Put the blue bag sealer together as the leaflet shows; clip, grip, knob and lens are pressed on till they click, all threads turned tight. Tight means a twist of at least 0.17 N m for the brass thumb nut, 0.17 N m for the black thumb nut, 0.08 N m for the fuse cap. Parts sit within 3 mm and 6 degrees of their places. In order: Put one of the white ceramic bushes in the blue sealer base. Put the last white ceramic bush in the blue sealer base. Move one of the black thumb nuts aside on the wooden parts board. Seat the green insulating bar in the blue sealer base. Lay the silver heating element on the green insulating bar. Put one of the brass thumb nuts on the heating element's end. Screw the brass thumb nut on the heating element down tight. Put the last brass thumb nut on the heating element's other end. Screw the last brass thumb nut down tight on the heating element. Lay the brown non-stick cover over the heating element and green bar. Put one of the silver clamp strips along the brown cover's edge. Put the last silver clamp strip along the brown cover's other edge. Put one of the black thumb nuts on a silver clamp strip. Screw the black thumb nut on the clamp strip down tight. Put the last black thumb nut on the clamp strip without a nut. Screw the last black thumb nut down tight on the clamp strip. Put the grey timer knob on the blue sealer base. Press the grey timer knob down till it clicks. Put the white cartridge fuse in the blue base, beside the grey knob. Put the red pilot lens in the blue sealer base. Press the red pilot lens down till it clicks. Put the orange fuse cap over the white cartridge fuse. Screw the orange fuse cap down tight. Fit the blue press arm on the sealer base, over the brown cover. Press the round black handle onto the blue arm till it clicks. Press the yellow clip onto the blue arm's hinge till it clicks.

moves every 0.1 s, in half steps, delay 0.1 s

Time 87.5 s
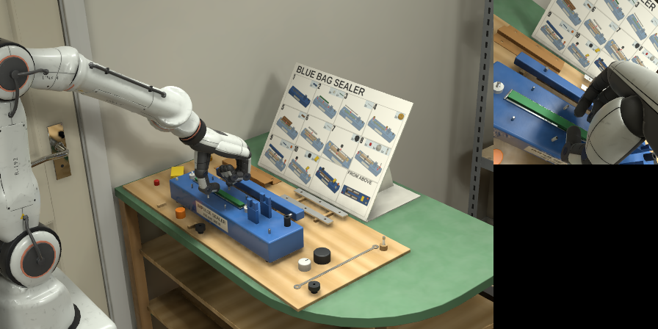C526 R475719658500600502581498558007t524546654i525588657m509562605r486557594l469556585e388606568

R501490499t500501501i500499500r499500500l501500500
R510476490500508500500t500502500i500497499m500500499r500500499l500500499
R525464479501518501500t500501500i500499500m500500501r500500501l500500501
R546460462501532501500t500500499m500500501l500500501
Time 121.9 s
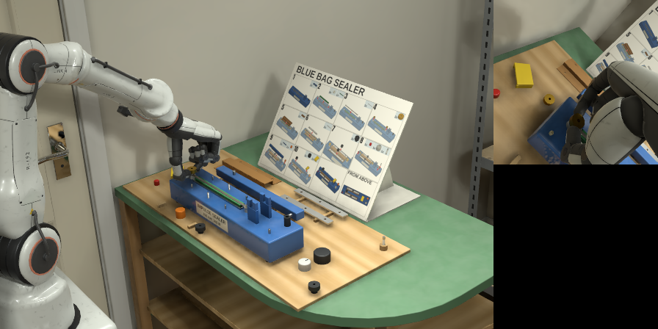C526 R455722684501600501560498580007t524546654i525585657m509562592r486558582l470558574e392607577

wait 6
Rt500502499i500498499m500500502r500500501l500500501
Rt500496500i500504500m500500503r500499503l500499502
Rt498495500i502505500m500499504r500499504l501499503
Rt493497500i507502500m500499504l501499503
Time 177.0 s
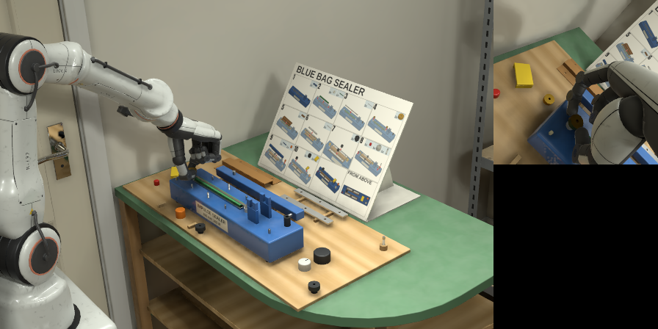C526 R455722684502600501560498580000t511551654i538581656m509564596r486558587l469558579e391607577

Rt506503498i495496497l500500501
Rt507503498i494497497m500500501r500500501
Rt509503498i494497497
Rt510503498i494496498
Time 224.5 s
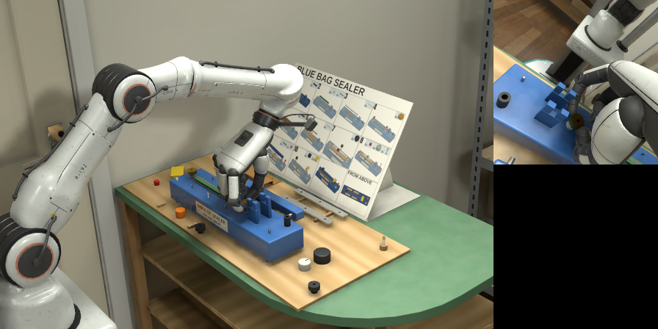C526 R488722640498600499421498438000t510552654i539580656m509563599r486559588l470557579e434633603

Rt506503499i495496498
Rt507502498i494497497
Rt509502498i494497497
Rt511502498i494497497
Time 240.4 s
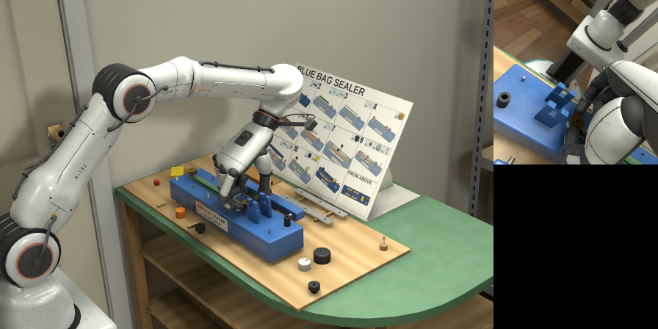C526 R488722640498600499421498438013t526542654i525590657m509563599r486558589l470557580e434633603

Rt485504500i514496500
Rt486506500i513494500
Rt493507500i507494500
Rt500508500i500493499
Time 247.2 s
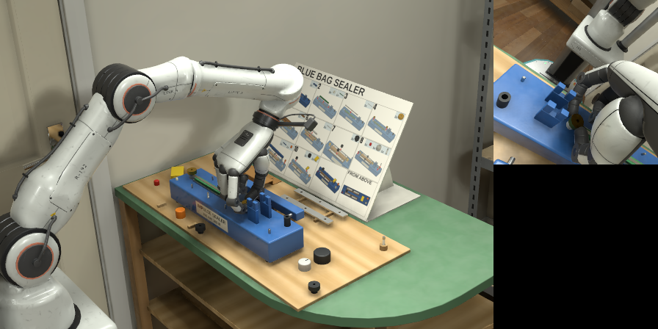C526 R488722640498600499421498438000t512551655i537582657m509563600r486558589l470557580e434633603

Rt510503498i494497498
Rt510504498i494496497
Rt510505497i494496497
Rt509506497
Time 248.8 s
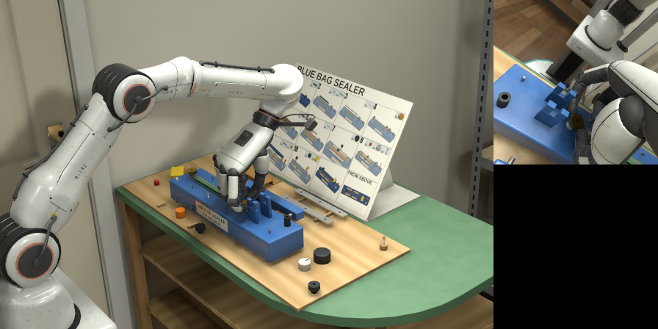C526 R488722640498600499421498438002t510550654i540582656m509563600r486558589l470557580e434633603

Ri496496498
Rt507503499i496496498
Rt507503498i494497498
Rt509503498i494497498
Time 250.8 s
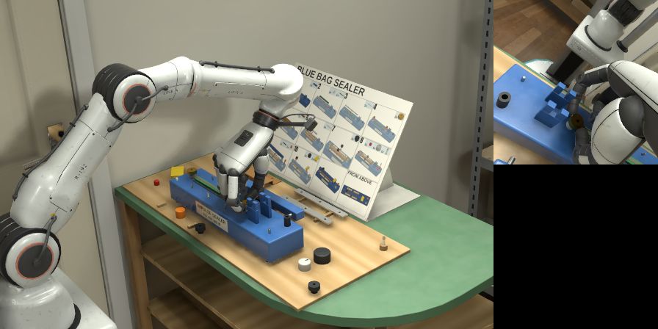C526 R488722640498600499421498438000t511552655i538581656m509563600r486558589l470557580e434633603

Rt506503498i497496498
Rt507502498i495497498
Rt508502498i494498498
Rt509502498i493497497
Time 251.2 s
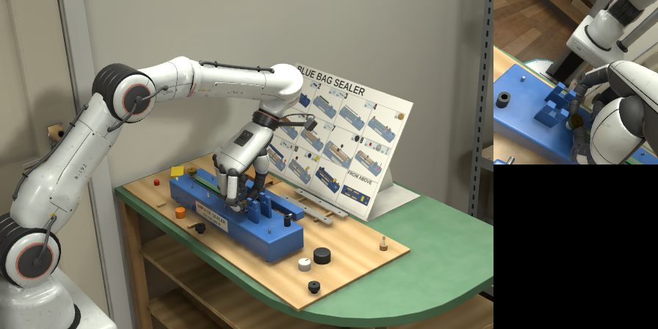C526 R488722640498600499421498438001t513550655i536582657m509563600r486558589l470557580e434633603

Rt510503497i494497497
Rt509504497i494496497
Rt508505498
Rt504499500i497501500
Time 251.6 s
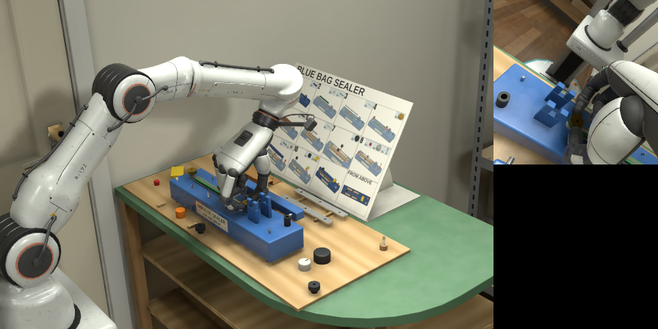C526 R488722640498600499421498438007t523546654i526586657m509563600r486558589l470557580e434633603

Rt503497500i499503500
Rt501495500i499505500
Rt499496500i501504500
Rt492498500i506502500
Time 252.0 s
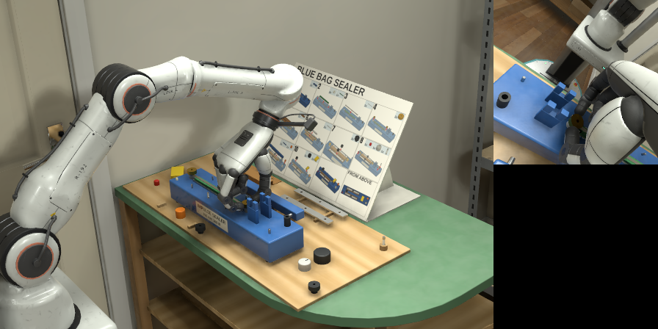C526 R488722640498600499421498438012t526543654i525589657m509563600r486558589l470557580e434633603

Rt486502500i512498500
Rt484506500i514494500
Rt490507500i510493500
Rt498507499i503493499
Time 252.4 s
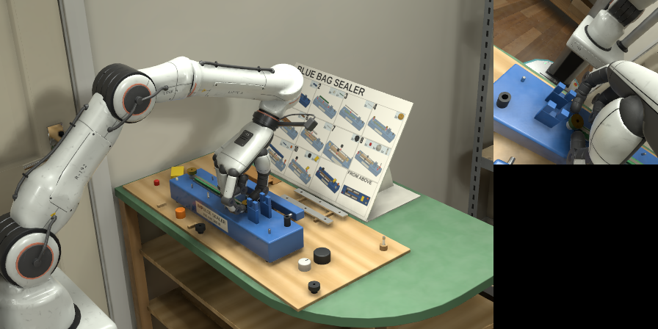C526 R488722640498600499421498438011t512544655i537588657m509563600r486558589l470557580e434633603

Rt504508499i497492498
Rt506508499i495492498
Rt506505499i496495498
Rt505503499i496497498
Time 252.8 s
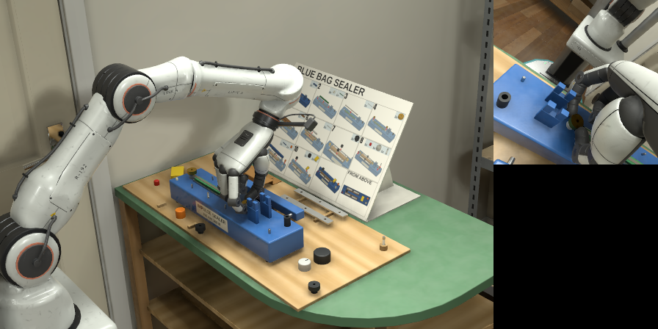C526 R488722640498600499421498438000t511551654i539580656m509563600r486558589l470557580e434633603

Rt506502499i495497498
Rt508502498i495498498
Rt509502498i494497498
Rt510503498i494497498
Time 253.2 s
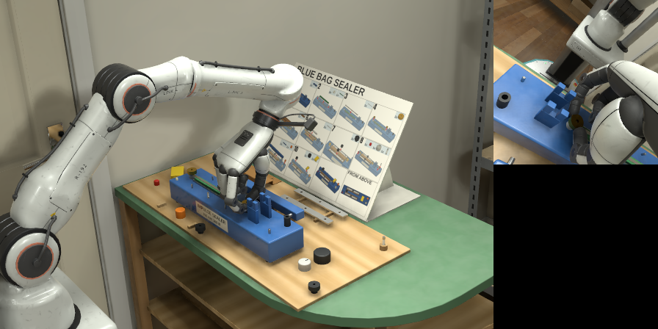C526 R488722640498600499421498438002t514549655i535583657m509563600r486558589l470557580e434633603

Rt510504498i494496498
Rt509505497i495495497
hold
Rt503498500i498502500
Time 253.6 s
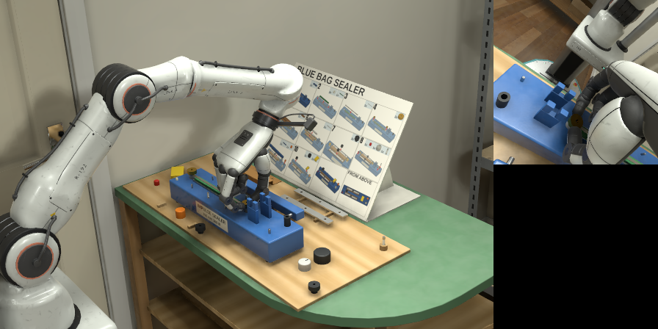C526 R488722640498600499421498438007t523546655i527586657m509563600r486558589l470557580e434633603

Rt501495500i499505500
Rt500495500i499505500
Rt495497500i504503500
Rt489501500i511499500
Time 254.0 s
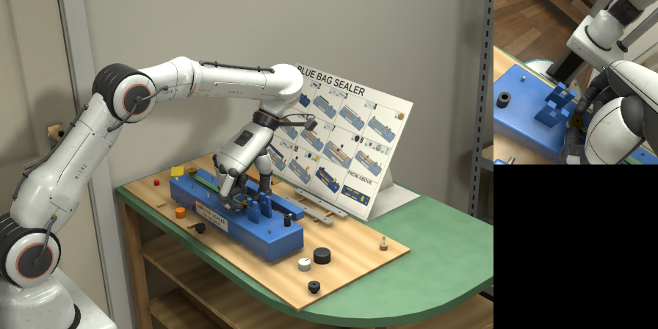C526 R488722640498600499421498438013t526542654i525590657m509563600r486558589l470557580e434633603

Rt485505500i515495500
Rt487506500i512494500
Rt494507500i504494499
Rt501508499i498493498
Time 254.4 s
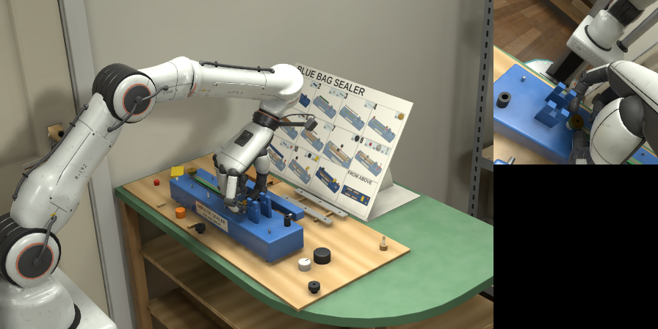C526 R488722640498600499421498438008t510545654i540587657m509563600r486558589l470557580e434633603

Rt505509498i495492497
Rt506506499i496494498
Rt506503499
Rt506503499i496496499
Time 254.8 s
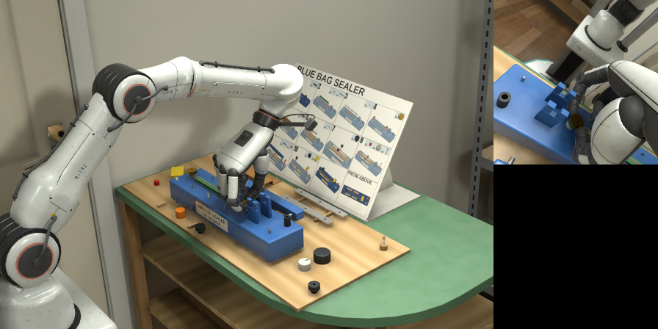C526 R488722640498600499421498438000t511552654i538581656m509563600r486558589l470557580e434633603

Rt507502498i495497498
Rt509502498i494497498
Rt510502498i494497498
Rt510504498i493496498
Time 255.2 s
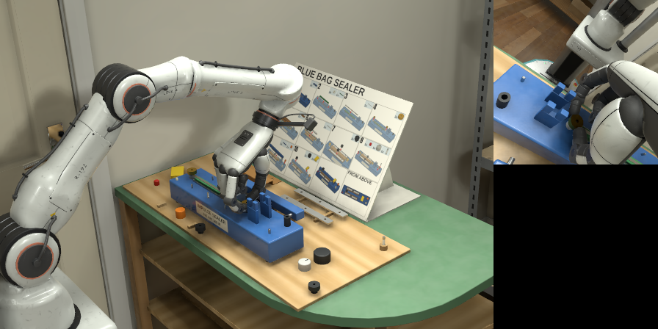C526 R488722640498600499421498438003t515549655i534583657m509563600r486558589l470557580e434633603

Rt509505497i494496497
Rt508506497
Rt504499500i498501500
Rt503497500i499504500
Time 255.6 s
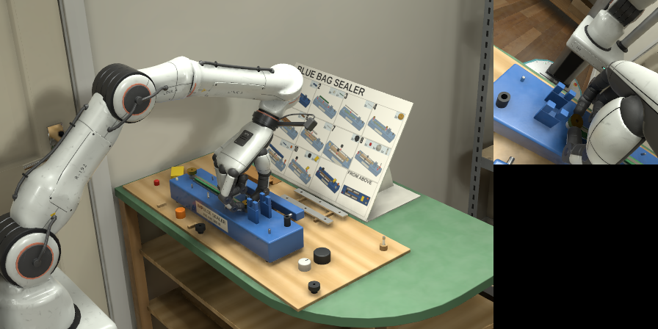C526 R488722640498600499421498438008t524546655i525586657m509563599r486558589l470557580e434633603

Rt502495500i499505500
Rt498496500i502503500
Rt491499500i508500500
Rt485503500i513497500
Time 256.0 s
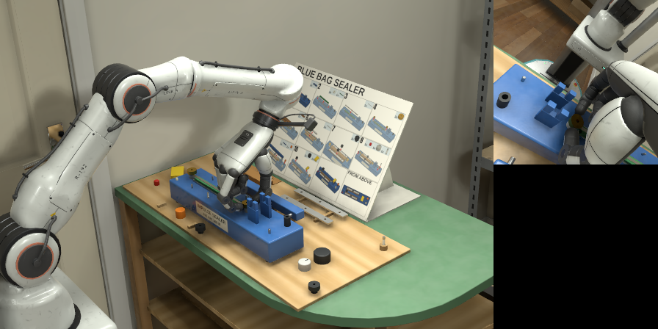C526 R488722640498600499421498438015t524541655i526591657m509563600r486558589l470557580e434633603

Rt485506500i514494500
Rt491507499i508494499
Rt499508499i501493499
Rt505509499i496492498
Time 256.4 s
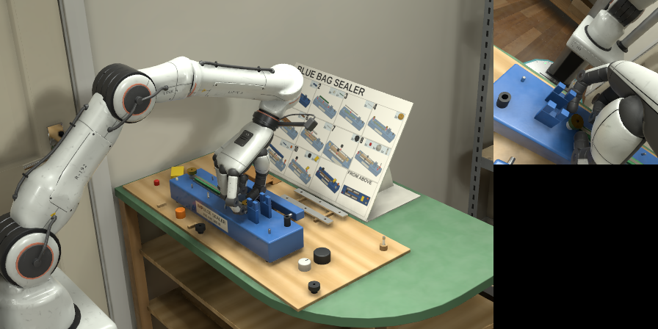C526 R488722640498600499421498438007t508546655i541585657m509563600r486558589l470557580e434633603

Rt506508499i495492498
Rt506504499i496495498
Rt506503499i496496498
Rt507502498i495497497
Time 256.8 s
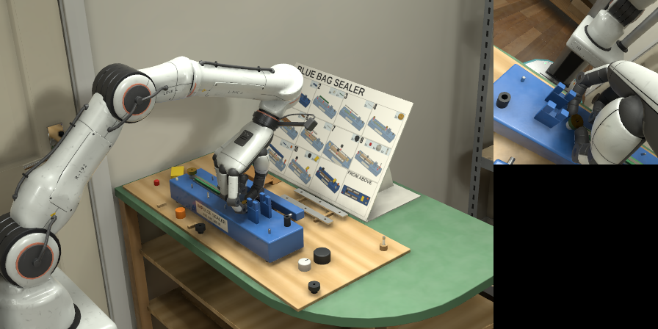C526 R488722640498600499421498438000t511551655i538581657m509563600r486558589l470557580e434633603

Rt508502498i494497497
Rt510503498i494497497
Rt510504498i494496498
Rt510505498i494495498
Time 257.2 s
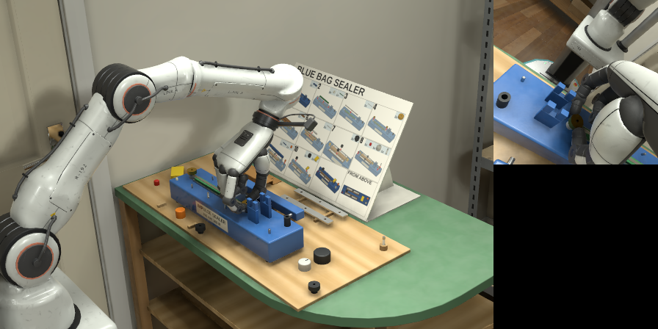C526 R488722640498600499421498438005t516548655i532585657m509563600r486558589l470557580e434633603

Rt509505498
Rt507506497i498494497
Rt503504498i500496498
Rt501499499i499502499
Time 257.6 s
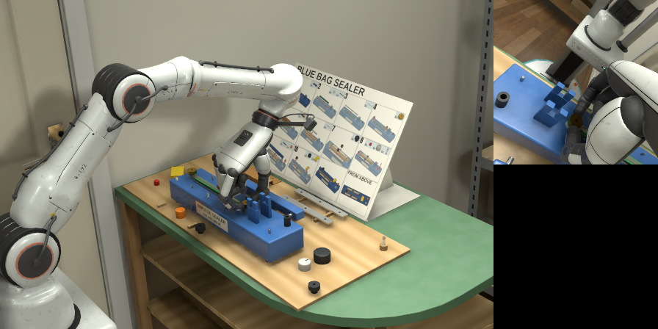C526 R488722640498600499421498438008t525546655i525586657m509563599r486558589l470557580e434633603

Rt501495500i499505500
hold
Rt500497500
Rt499499500i501501500
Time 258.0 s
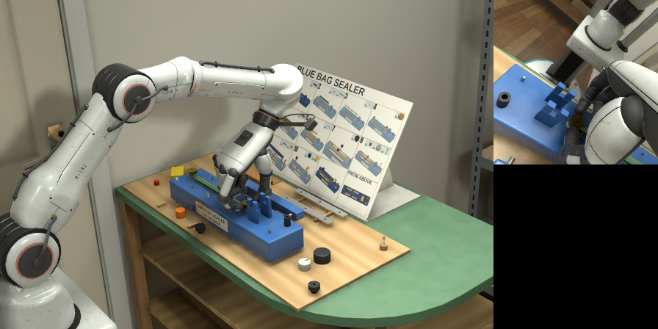C526 R488722640498600499421498438014t526541654i524591657m509563599r486558589l470557580e434633603

Rt498499500
Rt501500500i499500500
Rt500501500i499501500m500499503r500500502l500500501
Rt499501500i499501499m499499506r500500503l500500502
Rm499500503l500500502
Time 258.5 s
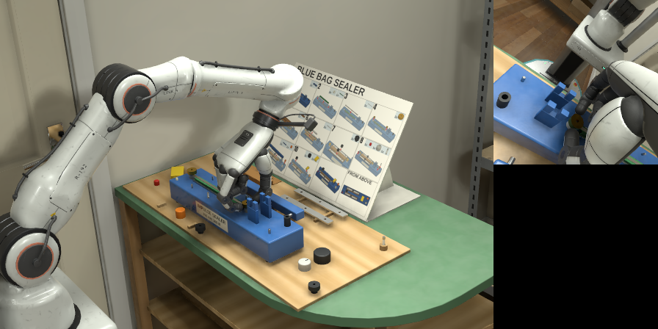C526 R488722640498600499421498438015t526541654i524592657m509562601r486558590l470557581e434633603

Rt499505500i501495500m500500503r500499503l501498503
Ri501495500
Ri500495500
Rt500497500i500495500
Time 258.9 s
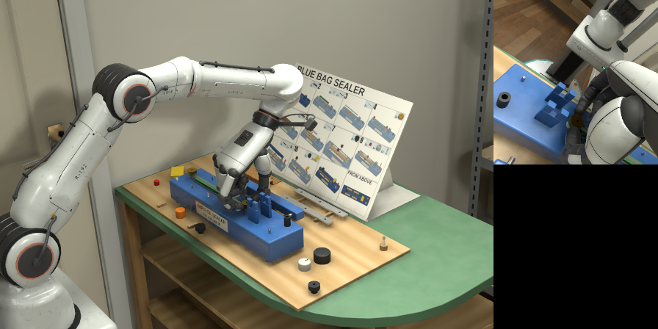C526 R488722640498600499421498438009t524545655i525588657m509562605r486557594l470555584e434633603

Rt500498500i500499500
Rt500501499i500498498m500500499r499501498l500500499
Rt501504498i501496497m500499495r500500496l500500496
Rt501504499r500500496l501500496
Rt501505499i501495498m500500495r500500496l501501496
Rt500503500m500500495r500500496l501501496
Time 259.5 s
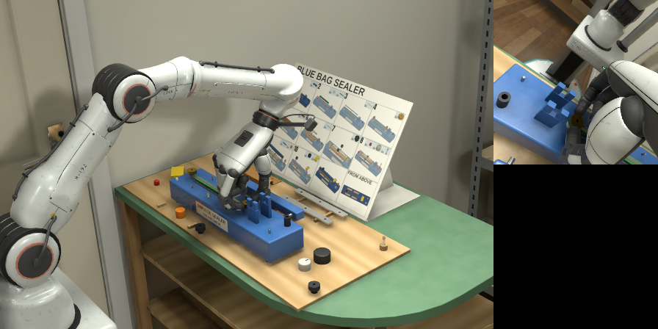C526 R488722640498600499421498438008t525545654i525587656m509561601r486557590l470555581e434633603

Rt500501500i500497500r500500496
Ri500498500m500500496r500501496l500501497
Rm500501498
Rr499502499l500501500
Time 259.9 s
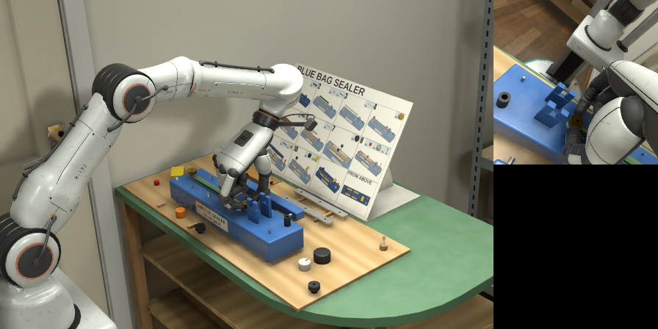C526 R488722640498600499421498438008t524545654i525587657m509561595r486557585l470557576e434633603

Rm500501501
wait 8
Rt500503499m500500502r500500502l500500501
Rt500496500i500504500m500500503r500500503l500500503
Rt498495500i501505500m500500504r500499504
Rt493497500i506503500m500500504r500499503l501499503
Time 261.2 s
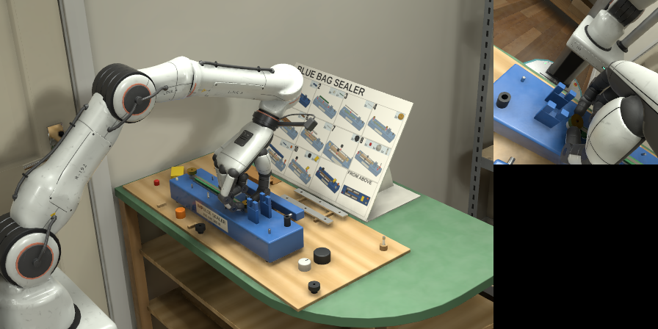C526 R488722640498600499421498438009t524544654i525588657m509562597r486558587l469558578e434633603

Rt487502500i512498500m500500504r500500503l501499503
Rt485506500i514494500r500500503
Rt489507500i510493500m500501502
Rt496507499i503493499m500501502r500500502l500500501
